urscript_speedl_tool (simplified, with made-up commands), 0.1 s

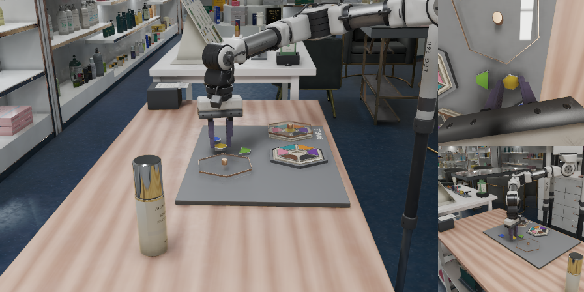R -6 437 1210, 0 100 0, -99 0 -13, 32. Base. Camera 479, -1 35 94, 100 2 0

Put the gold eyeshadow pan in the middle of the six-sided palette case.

speedl(in_tool([0.034, -0.101, -0.082, 0.00, 0.00, 0.13]), a=5)
rq_move(186)
set_base([0.000, 0.000, 0.00])
